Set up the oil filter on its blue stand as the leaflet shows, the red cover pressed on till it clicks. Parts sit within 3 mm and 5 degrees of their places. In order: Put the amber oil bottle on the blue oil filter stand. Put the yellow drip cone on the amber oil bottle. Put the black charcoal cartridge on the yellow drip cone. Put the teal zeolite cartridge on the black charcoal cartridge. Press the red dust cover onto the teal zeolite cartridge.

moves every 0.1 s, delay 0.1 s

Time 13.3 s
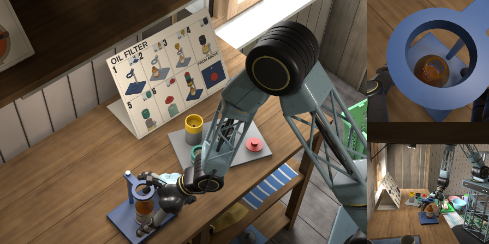C551 R475852455437578504506500600131t500424681i530607670m500578681r470606670e549687445

Rt500495498i500511491m500507498r500509493
Rt500497499
R505499500t500501499m500497500r500503497
R515498500t500504499m500492500
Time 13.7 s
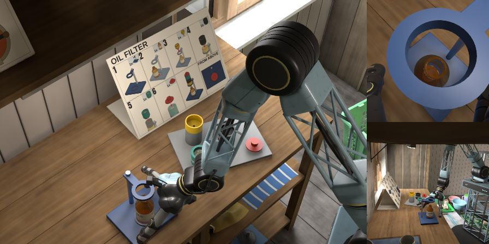C551 R475852455437578504506500600152t500410677i530624658m500590678r470624658e549687445

R526497501500501500500t500508499m500490500
R534497502t500509499m500490499
R536493508500503500500t500510500m500490500e518490503
R533487518500507500500t500508500m500490500e525486502
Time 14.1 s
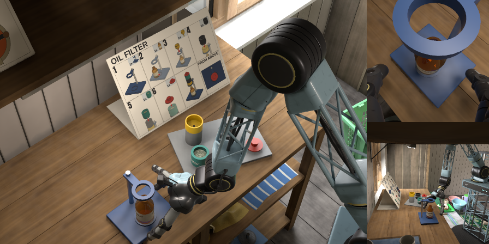C551 R484851456437578504507500600137t500418676i530624657m500578678r470624657e553685445

R528480530500510501500t500507500m500490500e529483499
R521474538500513501500t500506500m500489500e531481495
R517473544500515501500t500507500m500489500e529481494
R515476548501517500500t500508500m500489500e524485494
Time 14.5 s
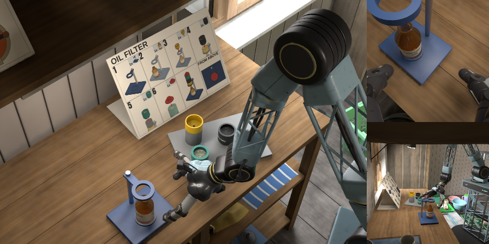C551 R496843466437577513519500598115t500427676i530624657m500565678r470625657e564678445

R513481550501517500500t500508500m500489500e513490491
R513485551501518501500t500508500m500489500e502494488
R513488552501518501500t500509500m500495500e492498485
R512491554501518501500t500509500m500495500e485501485
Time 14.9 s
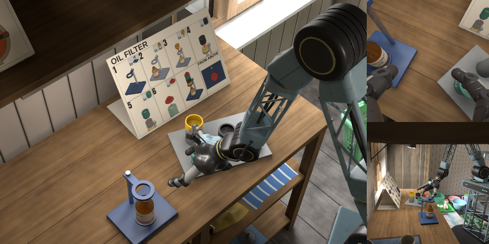C551 R502835487441576528542500591093t500435676i530625657m500552678r470625657e571673442

R512493554501517501500t500509500m500496500e479504486
R512494554501517500500t500509500e477507489
R511494552501515500500t500509500e481507496
R510495548502513500500t500499499m500495499r500500501e483509500
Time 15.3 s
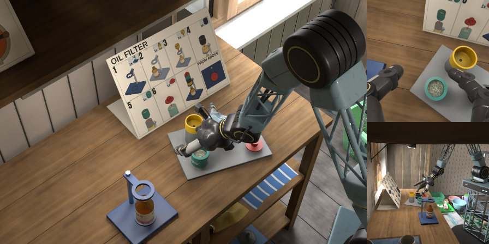C551 R509831512450575542565501576077t500447676i530625657m500547678r470625657e563675438

R510497542502509500500t500503499i500496504m500490498r500496504e488508504
R507497532501506500500i500501500m500501500r500499500e494506507
R505498521t500503500i500500499m500500501e498504507
Rt500503500m500505501r500503497e499502503
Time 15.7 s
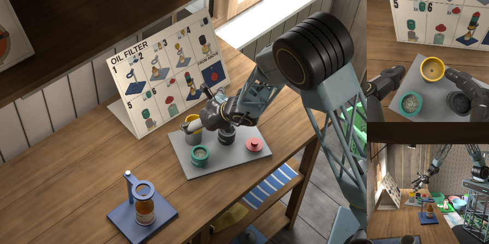C551 R513830528454575548573500568069t500450676i530624658m500542678r470621660e561677441

R500500502i500502498
Ri500503497
Ri500503497
R499504501i500505496r500505496
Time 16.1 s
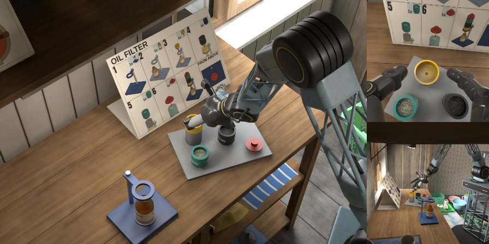C551 R513830529455575549573500568070t500452676i530621660m500545678r470621660e561678441

R498512501i500505496
R496522502501500500500r500502498
R496528503
R496526503
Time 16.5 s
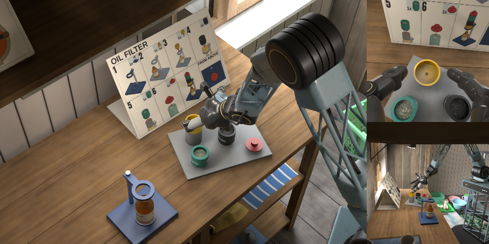C551 R512834530455575549573500568070t500452676i530624658m500545678r470625657e557681443

R497521503
R498513502
R499506500
R500501500
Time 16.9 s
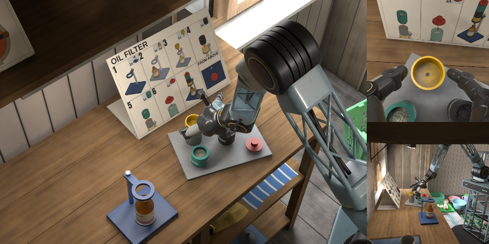C551 R511843531455574549573499568070t500452676i530625657m500545678r470625657e549688447

hold
hold
Rt500503500m500496500
Rt500507500m500493500
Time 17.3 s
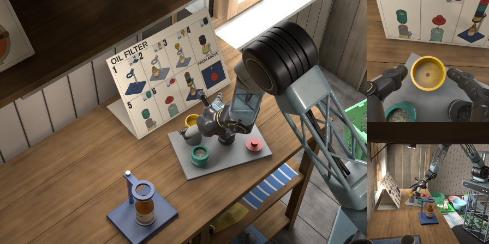C551 R511844531455574549573499568070t500452676i530625657m500545678r470625657e548688447

Rt500510500m500490500
Rt500511500m500495500
Rt500505500m500495500
Rt500501500m500496499
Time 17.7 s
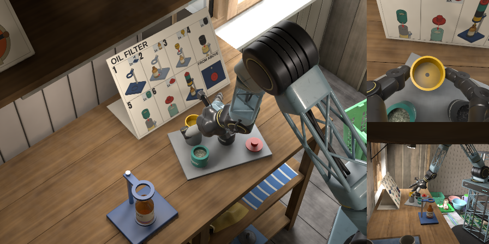C551 R511844531455574549573499568055t500460676i530625657m500538678r470625657e548688447

Rt500503499i500497503m500489498r500496504
Rt500507498i500493506m500484496r500493506
Rt500509498i500493506m500484496r500493506
Rt500511498i500492506m500484497r500492506
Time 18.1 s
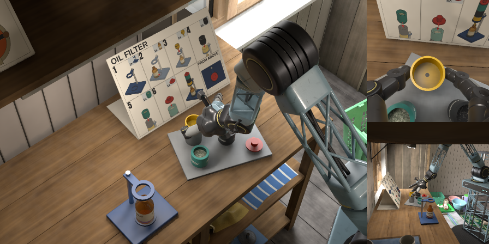C551 R511844531455574549573499568053t500460676i530622660m500536678r470621660e548688447

Ri500492506m500485497r500492506
Ri500492506r500492506
Ri500492505r500492505
R500496500i500492505r500492505e507496501
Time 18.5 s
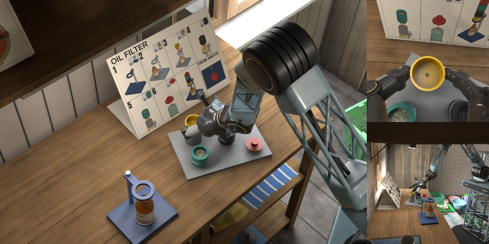C551 R511844531455574549573499568052t500460676i530611668m500536678r470611668e548688447

R500488500i500493504e512490498
R501477500i500493504r500494503
R500468499
R500462498500498500500i500496502r500496502
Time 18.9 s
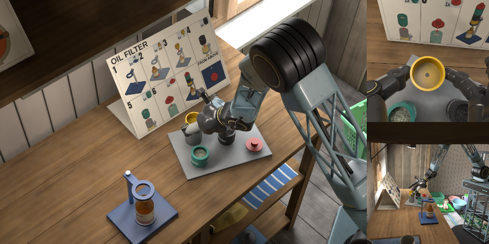C551 R511839531455574549573499568052t500460676i530603673m500536678r470603673e552685445

R498458496500496500500i500497501r500495502
R495458491499495501500
R490463483499494500500i500497501r500496502
R485470473500493500500i500496501e530481482
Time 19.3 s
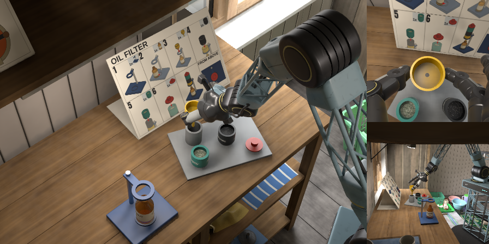C551 R510823529452574548570500571052t500460676i530598675m500536678r470597675e566674439

R479476464500492500500
R476481458499491500500
R474485455499491500500
R474488454500491500500
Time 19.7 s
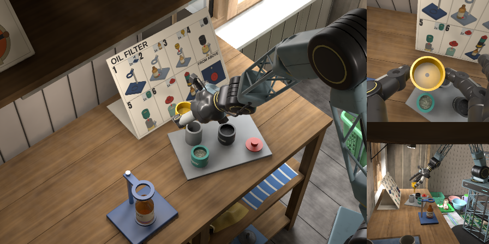C551 R500811513447574541561500579052t500460676i530594676m500536678r470595676e577666428

R474489454500490500500
R474488454499490500500
R475488455499491500500
R474489454499491501500
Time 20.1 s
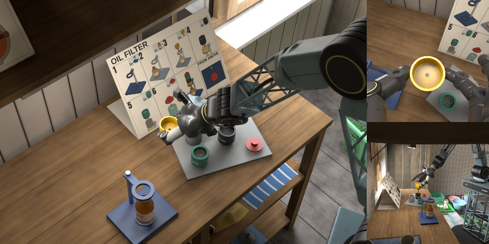C551 R489806494442574534550500586052t500460676i530594676m500536678r470595676e580663420

R474489454500492500500e508495489
R476490457500494500500e506496489
R478490461499495500500e503497486
R481492467e501498486
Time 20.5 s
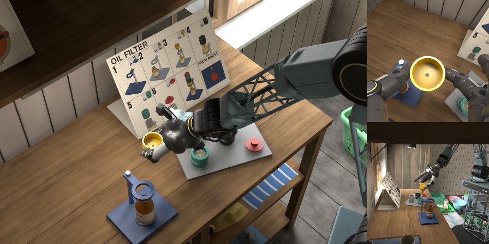C551 R480802478439574529542500591052t500460676i530594676m500536678r470595676e582661416

R486494476e500498488
R492496485e499499492
R496498493e499500497
hold
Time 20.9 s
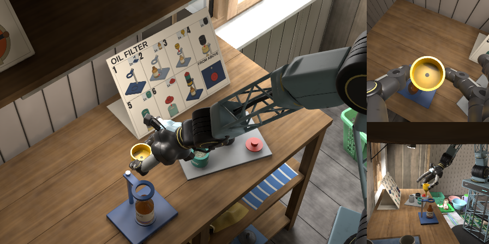C551 R474799467439574526540500592052t500460676i530594676m500536678r470595676e581661410

hold
hold
R501502490
R503504482
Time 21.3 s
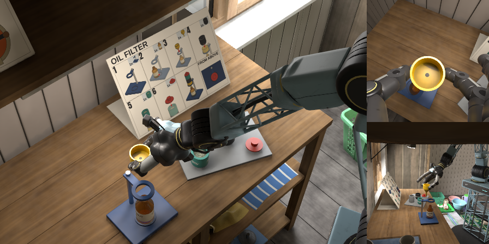C551 R473799467439574526540501592052t500460676i530594676m500536678r470595676e581661410

R503506475e498499483
R503508477e495500485
R502516485e485504487
R501524492e474508489
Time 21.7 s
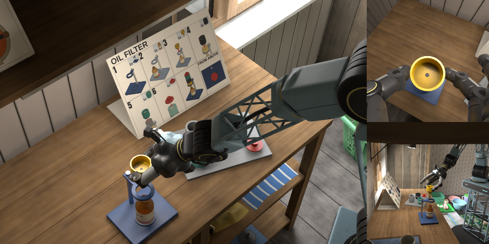C551 R475802459438574526540501592052t500460676i530594676m500536678r470595676e580660405

R500531497e465513489
R500532500e461515487
R500528500e465515486
R500521500e472513487
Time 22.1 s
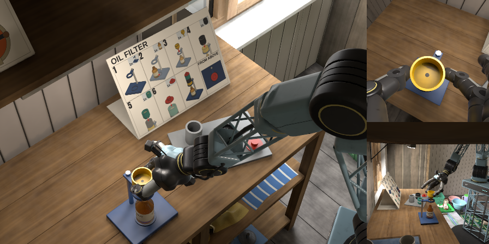C551 R475813457439575526540501592052t500460676i530594676m500536678r470595676e567665400

R501514500e480510489
R501509500e486507491
R500507500501500500500e489506492
R500505500e492505493
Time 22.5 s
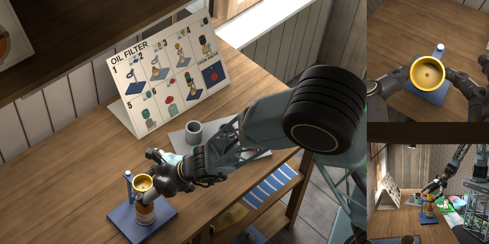C551 R475820457439574526540501592052t500460676i530594676m500536678r470595676e558669396

Re495503496
hold
hold
hold
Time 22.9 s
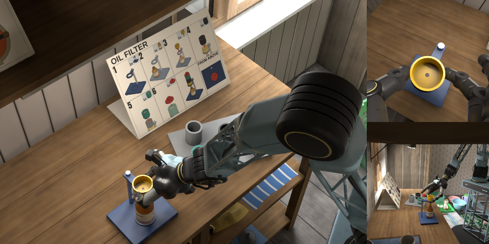C551 R475821456438574527540500592054t500459676i530594676m500537678r470595676e556670394

Rt500505499m500492499
Rt500499500m500499500
Rm500501500
hold
Rt500499500m500501500
Ri500502499m500501500r500502499
Rt500495500i500504498m500505500r500504498
Rt500495500
Rt500497500i500507497r500507496
Rt500499500i500513493r500516491
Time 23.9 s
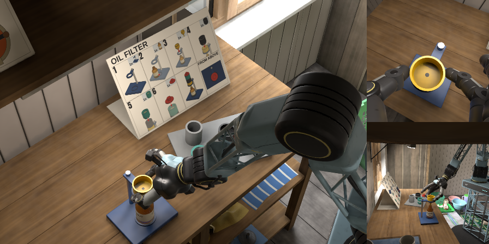C551 R475822457439574527540500592064t500455676i530597674m500542678r470599675e556670394

Rt500501500i500515491r500516490
Ri500515491r500515489
Ri500511492r500512491
Ri500510493r500509493
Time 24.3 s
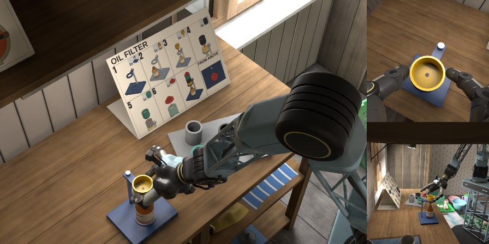C551 R475822457439574527540500592064t500455676i530613666m500542678r470615665e556670394

Ri500507494r500505496
R500494500t500497500i500505496m500503500r500502498
R500485500
R501476501i500504496
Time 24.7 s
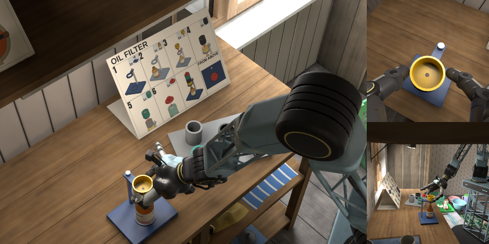C551 R475821456439574527540500592065t500455676i530622660m500543678r470624658e557670394

R503472503i500503497
R508475508499501500500i500503497
R516481516499503500500
R525490526500505500500i500504496
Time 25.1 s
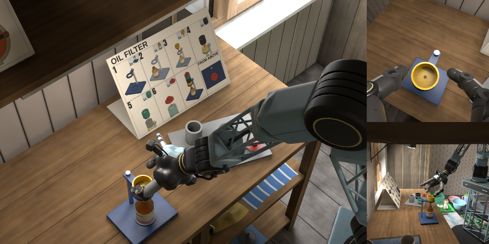C551 R477810459439574527541501591069t500453676i530622659m500545678r470625657e571663397

R532497533500507500500
R536503537500509500500
R538506540500510500500
R539509540500511500500i500503497
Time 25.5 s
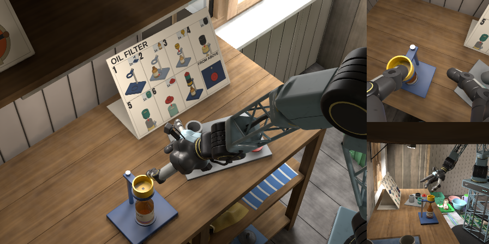C551 R491809472442574533550501587069t500453676i530622659m500545678r470625657e574662401

R538510540500511499500e495503512
R538511540500512499500i500503497e491505513
R538513540500513499500i500505496e486507513
R536516539500513499500
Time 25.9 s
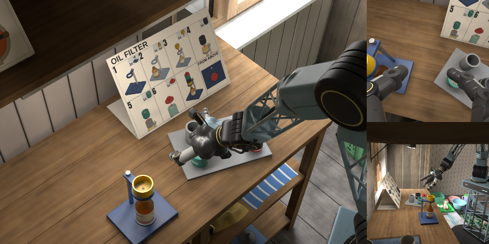C551 R505812487447575540561501579069t500453676i530621660m500545678r470625657e572663405

R535517539500513500500i500503497
R534520539500512499500
R533522539500512499500
R531525538500511499500
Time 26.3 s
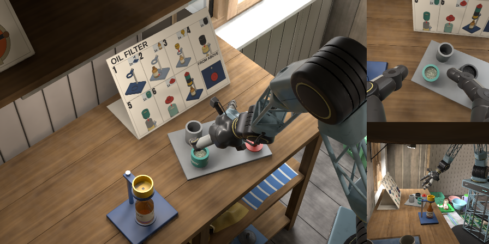C551 R520820503455575548574501567069t500453676i530625656m500545678r470625657e564668412

R529529537501511500500e465526529
R527530535501509500500e466529531
R524529532500508499500e470529531
R520525527500506499500e476525527
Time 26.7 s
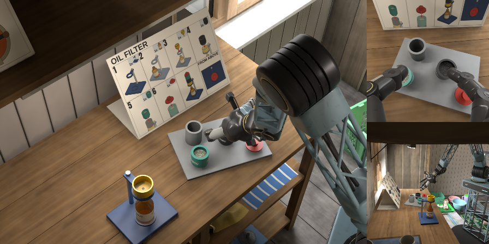C551 R534833520464575555584501554069t500453676i530625656m500545678r470625657e548681428

R516520520e483521523
R510513513501502500500e490514515
Re496506507
hold
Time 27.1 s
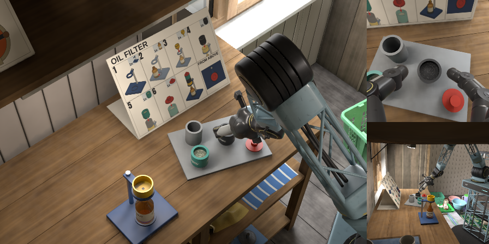C551 R539840527466576556586501551069t500453676i530625656m500545678r470625657e544687435

hold
R500500500
R500505501
R499513503
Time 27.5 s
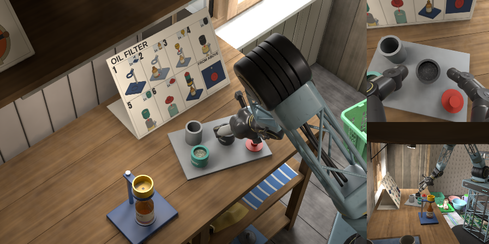C551 R539840527467575557587500550069t500453676i530625656m500545678r470625657e543687435

R497522505
R496527506
R498527505500500499500
R498522504
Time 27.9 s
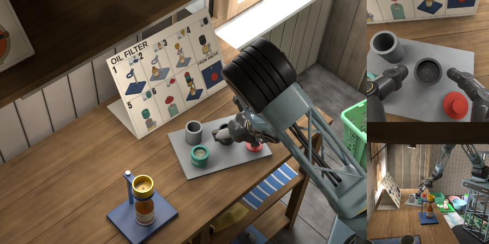C551 R538849530467576557587500550069t500453676i530625656m500545678r470625657e534697441

R499514502
hold
R500501500
hold
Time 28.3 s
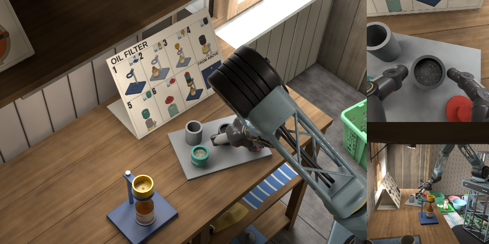C551 R538854530467576557587500550069t500453676i530625656m500545678r470625657e532701442

hold
Rt500504500m500496500
Rt500507500m500493500
Rt500510500m500490500
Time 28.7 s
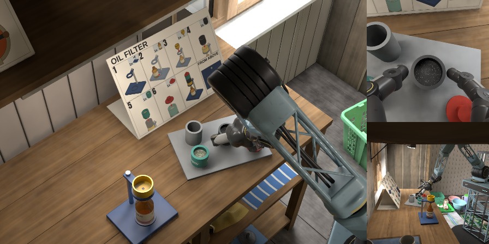C551 R538854530467576557587500550066t500454676i530625656m500543678r470625657e532701442

Rt500501500i500499501m500498500
Rt500504500i500497503m500494499r500498502
Rt500508498i500493506m500488497r500493506
Rt500512498i500493506m500483496r500493506
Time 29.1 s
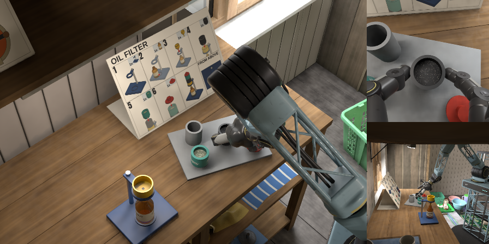C551 R538854530467576557587500550053t500460676i530622659m500536678r470622659e532701442

Ri500492506r500492506
Rt500512498i500492506m500484497r500492506
Ri500492506r500492506
Rt500511498i500492505r500492505
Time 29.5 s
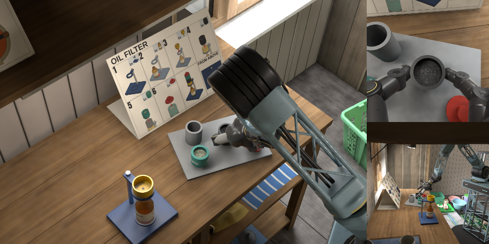C551 R538854530467576557587500550052t500461676i530612667m500536678r470612667e532701442

Ri500492505m500483496r500492505
Ri500492505r500492505
R500495500i500492505r500492505
R500488500
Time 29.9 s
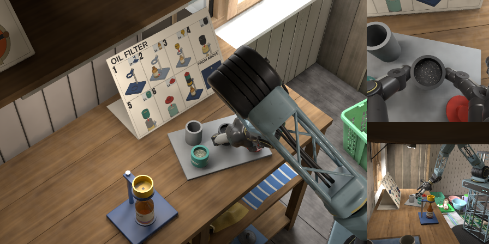C551 R538854530467576557586500550052t500461676i530603673m500536678r470602673e532701442

R497480496
R491476491
R484472483500498500500
R478468477500496500500
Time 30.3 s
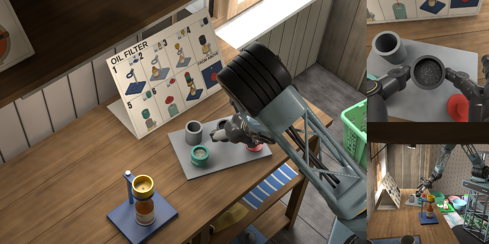C551 R534844527467576556586500551052t500461676i530599675m500536678r470599675e537692435

R474465473500495500500e527466466
R471465471500494500500
R470466471500493500500
R469467470500492500500
